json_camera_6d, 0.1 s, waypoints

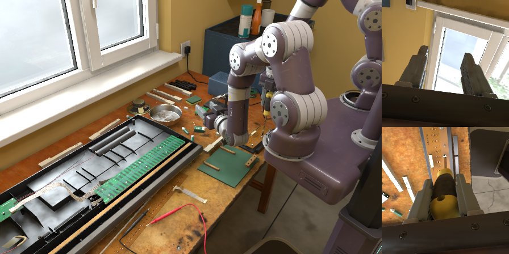R 307 -92 1221, -3 83 56, 81 35 -47, 33. L 55 -76 1202, -44 -48 76, -90 23 -37, 50. Base. Camera 1553, 4 -82 -57
{"right": {"position": [0.307, -0.092, 1.221], "rotation": [0.585, -0.441, 0.681, 0.810, 0.352, -0.468], "gripper": 0.033}, "left": {"position": [0.055, -0.076, 1.202], "rotation": [-0.007, 0.849, 0.529, -0.899, 0.226, -0.374], "gripper": 0.050}, "base": [0.000, 0.000, 0.000]}

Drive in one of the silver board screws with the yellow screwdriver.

{"right": {"position": [0.307, -0.089, 1.224], "rotation": [-0.061, -0.569, 0.820, 0.998, -0.007, 0.069], "gripper": 0.000}, "left": {"position": [0.054, -0.076, 1.202], "rotation": [-0.009, 0.847, 0.531, -0.905, 0.219, -0.364], "gripper": 0.050}, "base": [0.000, 0.000, 0.000]}
